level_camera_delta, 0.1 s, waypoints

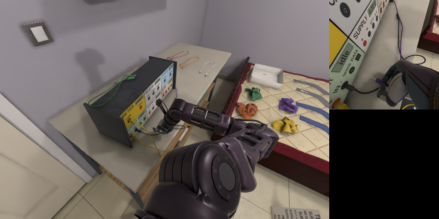R -41 521 382, -70 67 -24, 39 64 66, 1, tips 15 29 90, 15 46 92, 6 38 52, -8 36 47, -19 35 42. Base. Head -65 45. Camera 1367, 0 70 71, 100 0 0

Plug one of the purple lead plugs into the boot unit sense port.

R501500500501500500499t501509495i502490494m500500500r500499501l500500501 B502507499 E502499
